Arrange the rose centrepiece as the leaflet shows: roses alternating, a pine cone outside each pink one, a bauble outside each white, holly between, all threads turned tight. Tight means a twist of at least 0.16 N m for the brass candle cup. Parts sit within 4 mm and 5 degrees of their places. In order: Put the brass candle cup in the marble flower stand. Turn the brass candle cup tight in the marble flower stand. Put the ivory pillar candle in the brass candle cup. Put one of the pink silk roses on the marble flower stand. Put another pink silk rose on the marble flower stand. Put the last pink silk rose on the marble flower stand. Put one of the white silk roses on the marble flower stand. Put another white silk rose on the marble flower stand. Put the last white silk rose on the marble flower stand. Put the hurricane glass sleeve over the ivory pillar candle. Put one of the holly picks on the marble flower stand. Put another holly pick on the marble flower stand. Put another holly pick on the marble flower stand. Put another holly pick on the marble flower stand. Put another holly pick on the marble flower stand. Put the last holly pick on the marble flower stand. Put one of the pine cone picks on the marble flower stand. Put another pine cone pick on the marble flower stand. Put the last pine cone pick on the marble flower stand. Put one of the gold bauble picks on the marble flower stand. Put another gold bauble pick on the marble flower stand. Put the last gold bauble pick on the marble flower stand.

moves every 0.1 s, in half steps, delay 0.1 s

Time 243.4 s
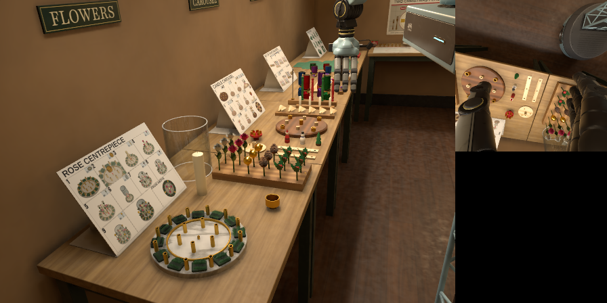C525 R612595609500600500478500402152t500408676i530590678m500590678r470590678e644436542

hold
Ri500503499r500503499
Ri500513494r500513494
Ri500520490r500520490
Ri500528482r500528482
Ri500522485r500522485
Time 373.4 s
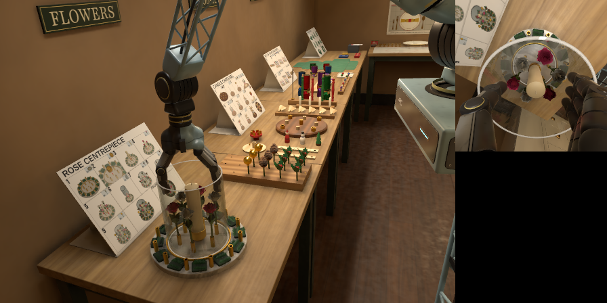C525 R464623466498600499599502513120t500438681i530579679m500581678r470579679e520462423

Rt500475492i500511494m500496500r500511494
R500506503t500485495i500499498m500492501r500499498
R503506503t500490495i500495498m500489500r500494498
Rt500495496i500494499m500489500r500493499
R502504504t500498497i500493499m500489500r500492499
R502502504t500501498i500492500m500489500r500491500
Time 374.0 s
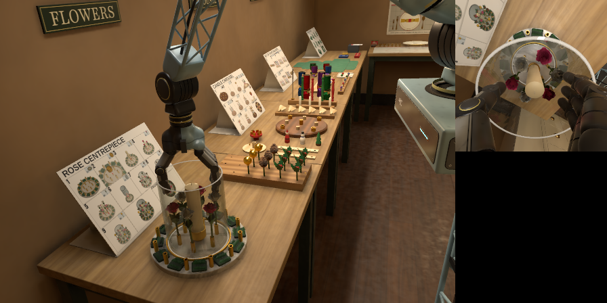C525 R464623466499600499599501513110t500437678i530569679m500570678r470570678e520462423

R503500503t500502499i500496500m500495500r500495500
R503500500t500502499i500495500m500495500r500495500
R504502498t500499500i500496500m500497500r500496500
Rt500499500
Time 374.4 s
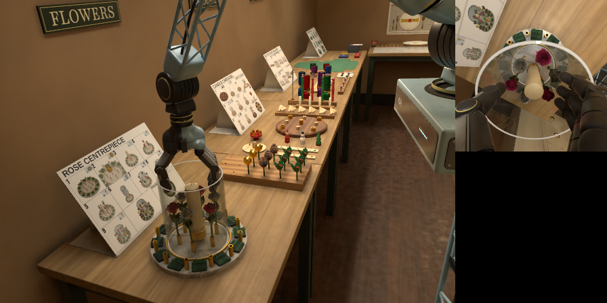C525 R465623467499600499599501513100t500438676i530562678m500562678r470562678e520462424

R503500500t500498500i500501500m500499500r500499500
Rt500509500i500495500m500494500r500494500
R501488499501500499500t500501500i500499500m500499500r500499500
R501476499503500497500t500503500m500498500r500498500
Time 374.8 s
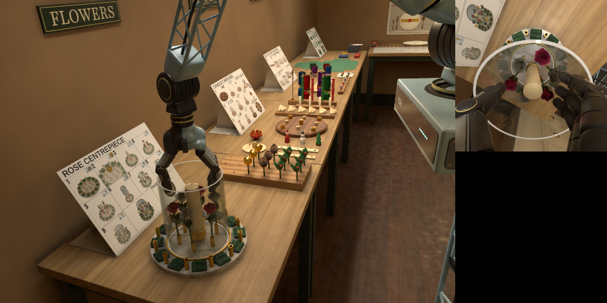C525 R465623467499600499599501513092t500441676i530557678m500556678r470557678e520461423

R499456499t500498500m500502500r500502500
R501442501
R500434500
R501438501
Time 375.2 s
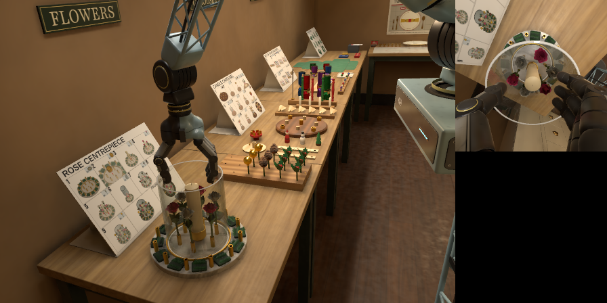C525 R465614466500600500599500513095t500439676i530558678m500558678r470558678e523458420

R500450500
R500466500
R501484501
R500494500
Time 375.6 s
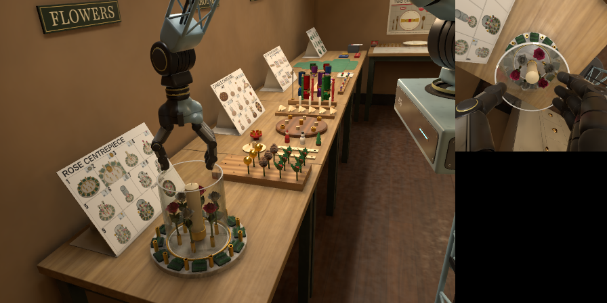C525 R465605466500600500599500513096t500439676i530558678m500558678r470558678e528452418

hold
R500500500
hold
Rt500498500i500504500m500502500r500504500
Rt500490502i500521500m500510502r500515500
Rt500483503i500540494m500521502r500541494
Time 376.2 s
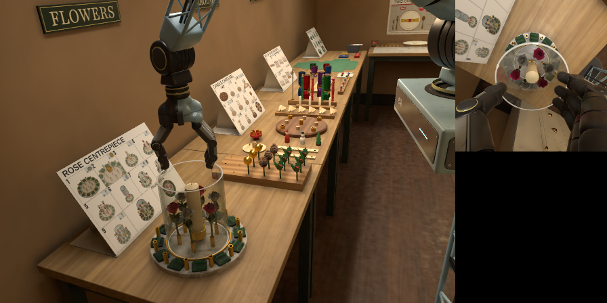C525 R465605466500600500599500513097t500439676i530560678m500559678r470560678e528451418

Rt500474500i500550487m500524501r500557483
Rt500476498i500542483m500522498r500549479
Rt500483497i500529484r500528483
Rt500492498i500515489r500511491
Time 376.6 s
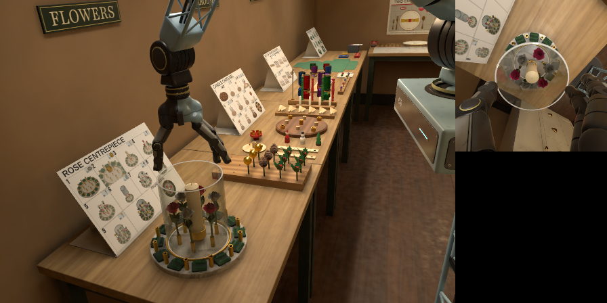C525 R465605466500600500599500513145t500416678i530609668m500584679r470613666e528451418

Rt500497499i500508493r500505496
hold
Rm500501500
R500498500
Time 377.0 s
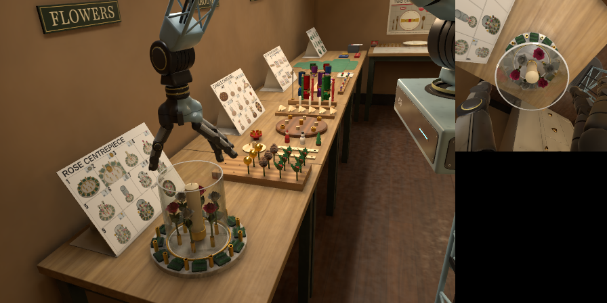C525 R465605466500600500599500513152t500408676i530624657m500590678r470625656e528451418

Re506502497
hold
Re508506497
Re511506497
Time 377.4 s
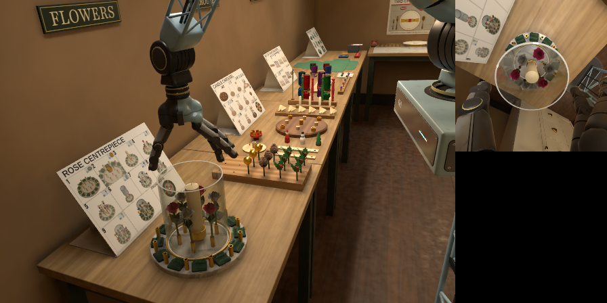C525 R465605466500600500599500513152t500407676i530625657m500591678r470625656e529452418

Re513510495
Re513510495
Re514512494
Re515514495
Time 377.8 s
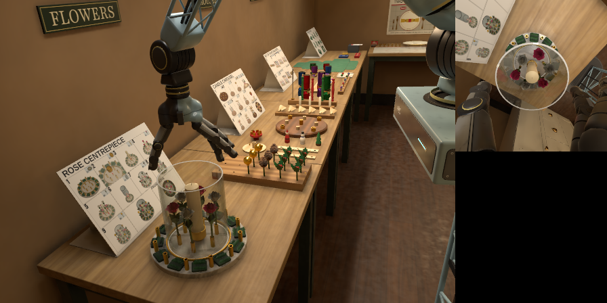C525 R465605466500600500599500513152t500407676i530625657m500591678r470625656e532454417

R500498500e518516495
Re520518494
Re520520494
Re521520495
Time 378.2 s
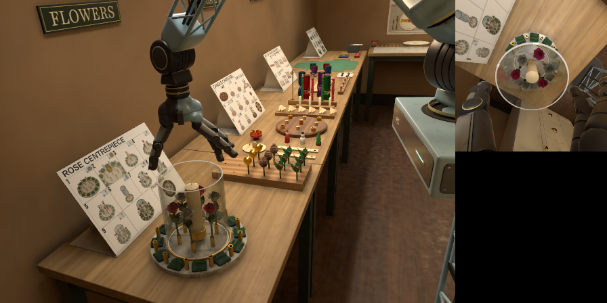C525 R465604466500600500599500513152t500407676i530625657m500591678r470625656e535458416

Re523522497
Re524524495
Re524526495
Re524526495
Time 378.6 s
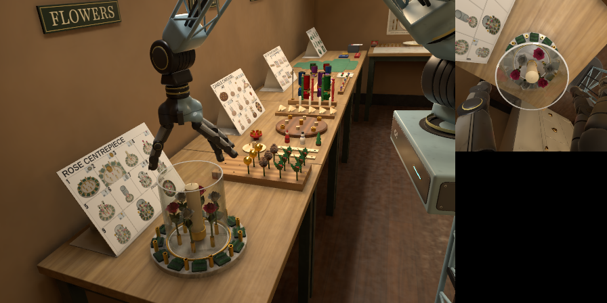C525 R465604466500600500599500513152t500407676i530625657m500591678r470625656e540463416

Re523526497
Re523526497
Re523526497
Re521528498
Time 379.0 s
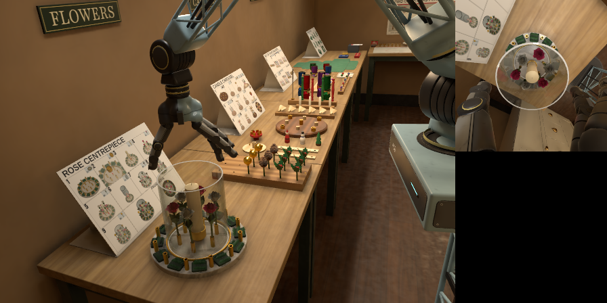C525 R465604466500600500599500513152t500407676i530625657m500591678r470625656e544468415

Re521528498
Re521528498
Re521528498
Re521528501
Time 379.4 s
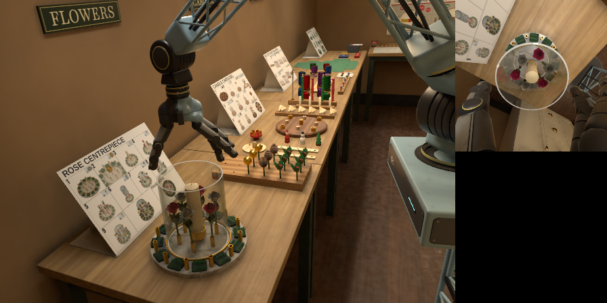C525 R465604466500600500599500513152t500407676i530625657m500591678r470625656e549474415

Re521530501
Re521532501
Re521532501
Re520532499
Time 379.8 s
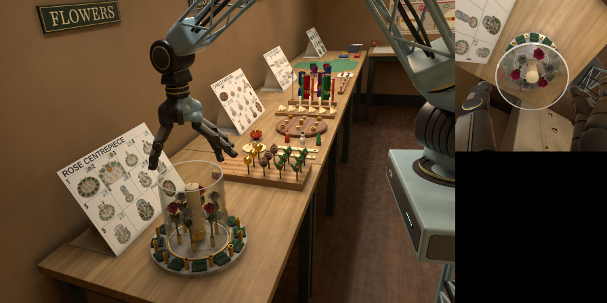C525 R465604466500600500599500513152t500407676i530625657m500591678r470625656e553480415

R500502500e520532499
Re518532501
Re518532501
Re518532501
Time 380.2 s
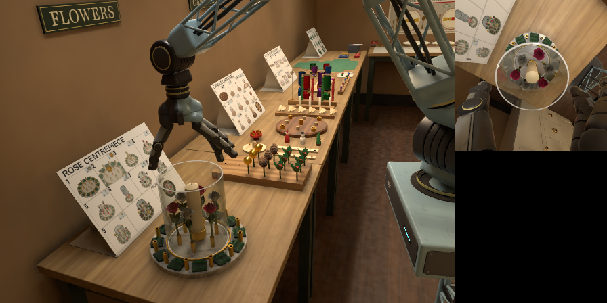C525 R465604466500600500599500513152t500407676i530625657m500591678r470625656e557486415

Re516530501
Re513524501
Re510520501
Re507518501
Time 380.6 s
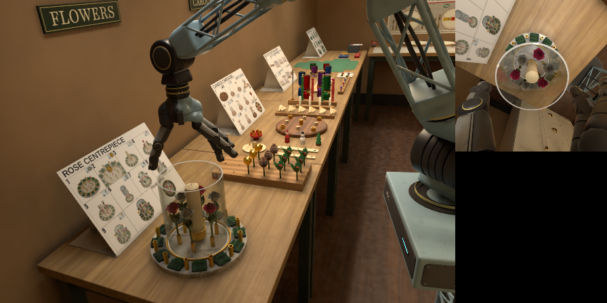C525 R465604466500600500599500513152t500407676i530625657m500591678r470625656e560491416

Re507516501
Re507514501
hold
R500502500e503508500
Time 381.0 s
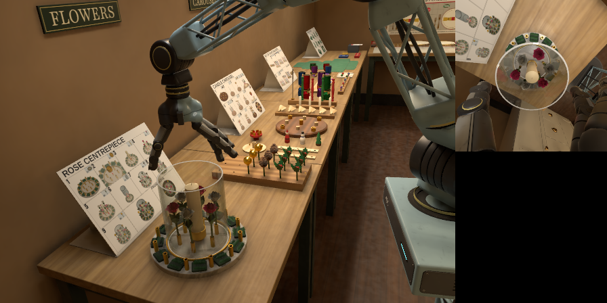C525 R465604466500600500599500513152t500407676i530625657m500591678r470625656e561494416

Re503506500
hold
hold
hold
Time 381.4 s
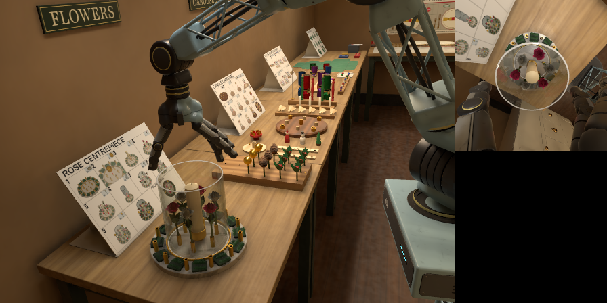C525 R465605466500600500599500513152t500407676i530625657m500591678r470625656e561495416

hold
R503488506t500502500m500498500
R512474514t500506500m500494500
R527468536500502500500t500509500m500491500
R544476558499506501500t500511500m500490500
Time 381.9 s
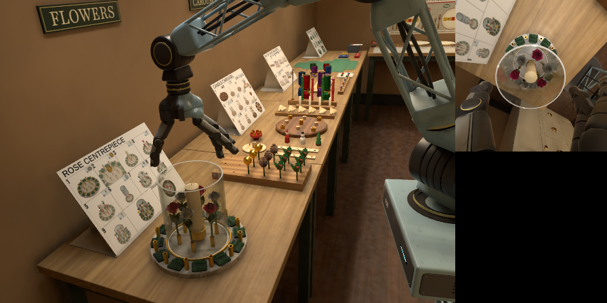C525 R467601468500600500599500513152t500411676i530625657m500586678r470625656e562494417

R556492575497510500500t500510500m500490500
R565504583497514500500t500509500m500489500
R565516586496518499500t500507500m500489500
R565520586496522499500t500506500m500489500
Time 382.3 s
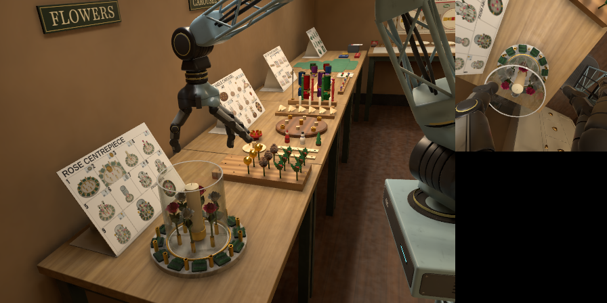C525 R479601485500600498600500504124t500424676i530625657m500571678r470625656e568491424

R565524586494526500500t500506500m500489500
R565526583494528500500t500507500m500489500
R566530582494528500500t500508499m500489500
R566530582494528500500t500508499m500488500
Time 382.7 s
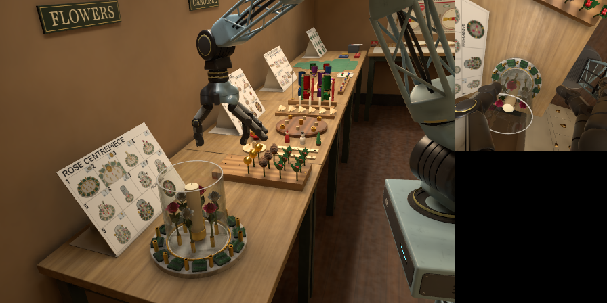C525 R492606502499600493599500485104t500431677i530625657m500558678r470625656e567491430

R569530581494528500500t500508499m500488500
R570528580493528502500t500508500m500488500
R572528576493530502500t500509500m500489500
R574528576494530503500t500510500m500488500
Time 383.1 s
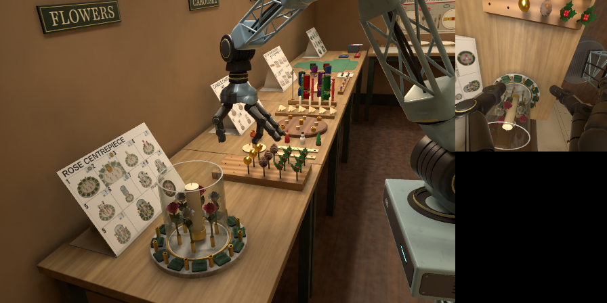C525 R506612518496599489594500466082t500440676i530625657m500545678r470625656e565492438

R576528574496528502500t500510500m500488500
R577530573496528502500t500509500m500488500
R577530570494528503500t500510500m500488500
R581530568496530504500t500511500m500488500
